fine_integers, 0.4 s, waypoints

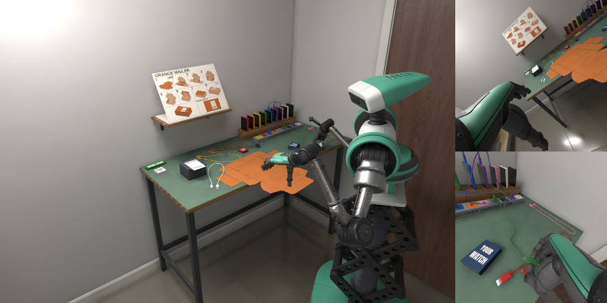R 377 -553 905, 41 -1 -91, -3 -100 0, 2, tips 18 35 106, 18 59 108, 6 44 63, -10 43 57, -22 42 51. L 370 342 1129, 24 -13 -96, -84 46 -27, 96, tips 15 12 123, 21 -106 124, 4 -106 125, -13 -107 122, -28 -104 102. Base. Camera 82 1456 1763, 38 -83 -42, -92 -40 -4
37738,-55286,90458,30649,-505,6596,168,1758,3487,10607,1828,5861,10759,641,4449,6298,-1029,4261,5656,-2177,4166,5131,36973,34169,112864,-15213,25662,-3572,9600,1507,1201,12308,2111,-10566,12423,401,-10620,12530,-1255,-10690,12154,-2814,-10437,10222,0,0,0

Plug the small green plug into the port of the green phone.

37027,-59896,98774,30533,65,4954,20,1805,4077,10317,1886,5372,10566,639,4449,6283,-1029,4361,5556,-2136,4168,5116,36971,34134,112885,-15212,25661,-3569,9600,1504,1199,12309,2112,-10566,12424,401,-10619,12530,-1257,-10691,12154,-2815,-10436,10223,-4,-2,-1
